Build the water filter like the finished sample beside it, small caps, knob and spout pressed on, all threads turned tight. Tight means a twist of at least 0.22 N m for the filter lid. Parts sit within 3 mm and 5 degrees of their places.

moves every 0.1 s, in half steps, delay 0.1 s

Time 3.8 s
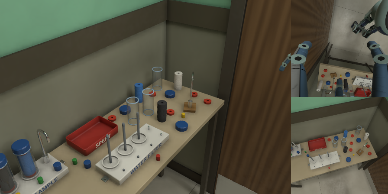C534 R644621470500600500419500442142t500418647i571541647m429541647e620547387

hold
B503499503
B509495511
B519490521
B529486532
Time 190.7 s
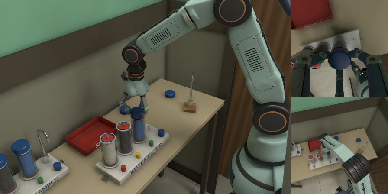C534 R488659467500600500600500501051t500467646i530517646m472517646e560554444

hold
hold
R500498500500502500500t500508498i490493497m510494497
Rt500501500i499500500m501500500
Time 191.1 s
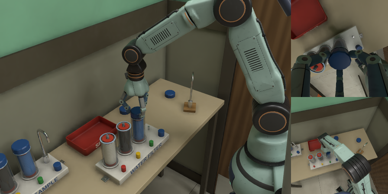C534 R488659467500600500600500490051t500466646i530517646m472517646e560554444

Rt500498500i502501500m498501500
R500498502500498500500t500496500i503502500m496502500
R500500500500494500500t500495500i504502500m494503500
R500500500500486500500t500495500i504502500m494502500
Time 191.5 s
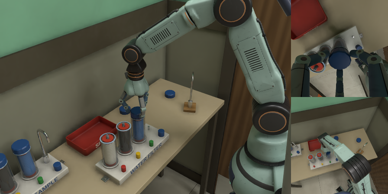C534 R488659467500600500600500490058t500463646i532519647m469519647e560554444

R500500500500450500500t500497500i502501500m497501500
R500500500500410500500
R500500500500392500500
R500500500500390500500
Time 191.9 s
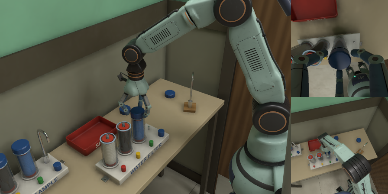C534 R488659467500600500593500537065t500460646i535520647m465520647e560554444

R500500500500390500500
R500500500500390500500
R500500500500388500500
R500500500500388500500
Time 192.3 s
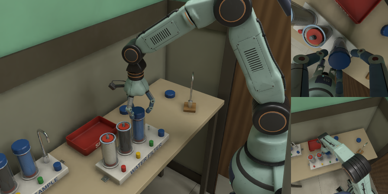C534 R488659467500600500537501593065t500460646i535520647m465520647e560554444

R500500500502388500500
R500500500502388500500
R500500500500390500500
R500500500500390498500
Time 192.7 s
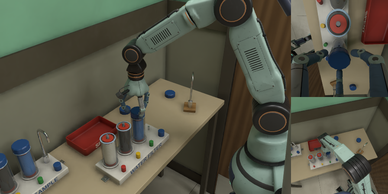C534 R488659467499600500455499590065t500460646i535520647m465520647e560554444

R500500500500390498500
R500500500500388500500
R500500500500388500500
R500500500500388500500
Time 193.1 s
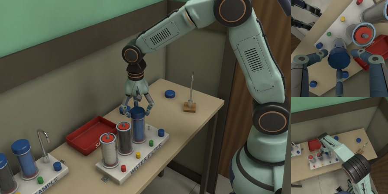C534 R488659467499600500404499528065t500460646i535520647m465520647e560554444

R500500500500390500500
R500500500502390500500
R500500500502388500500
R500500500500390500500
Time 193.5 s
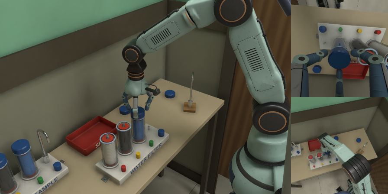C534 R488659467499600500415499448065t500460646i535520647m465520647e560554444

R500500500500388500500
R500500500502390500500
R500500500502390500500
R500500500500390498500
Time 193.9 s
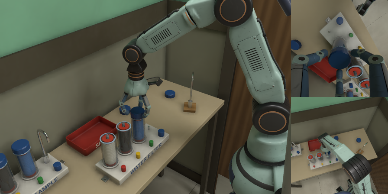C534 R488659467499600500481500402065t500460646i535520647m465520647e560554444

R500500500500390498500
R500500500502388500500
R500500500502388500500
R500500500500396500500
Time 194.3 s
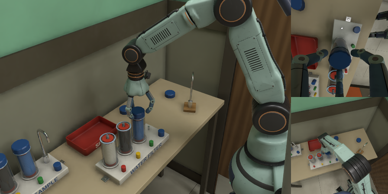C534 R488659467499600500560501420065t500460646i535520647m465520647e560554444

R500500500500436500500
R500500500500478500500
hold
hold
